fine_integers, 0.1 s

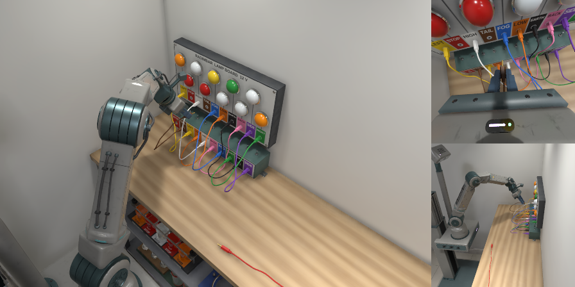R 599 270 196, 56 -9 -82, -14 -99 1, 12. Base. Camera -45 -487 960, 53 51 -68, 69 -72 1
59907,27026,19564,29461,-2112,9200,1231,0,0,0

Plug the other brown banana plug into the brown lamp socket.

64735,28449,17346,29946,-218,9429,0,-9,0,5
